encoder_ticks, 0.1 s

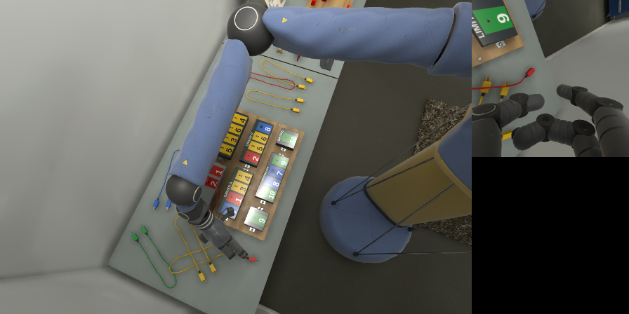R joints 77 56 -97 87 -55 30 30, 764 -309 1026, -9 64 -76, -3 76 65, 0, tips 0 -20 166, 15 19 178, -15 -26 118. Torso joints 939. Base. Camera 723 -280 2005, -15 -29 -95, -80 59 -5
2923,2685,941,3038,1428,2394,2393,0,0,-20,166,15,19,178,-15,-26,118,939,0,0,2048

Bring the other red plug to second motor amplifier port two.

2970,2631,883,2990,1363,2432,2209,0,0,-20,166,15,19,178,-15,-25,118,939,0,0,2048
